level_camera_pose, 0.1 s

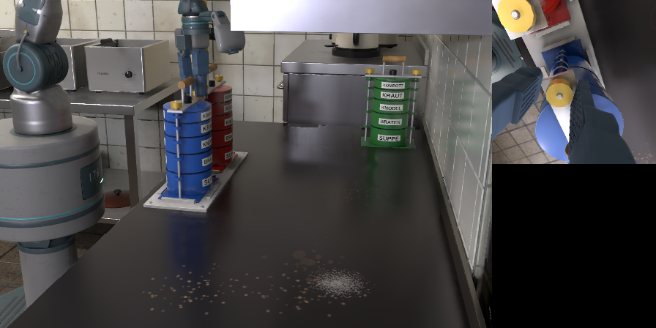R -112 267 1359, 4 100 -6, 65 -7 -76, 33. Base. Camera 505, 0 32 95, 100 0 0
R472567590504600494565493424033 B500500500

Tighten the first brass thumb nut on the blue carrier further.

R473567591506600497595493468033
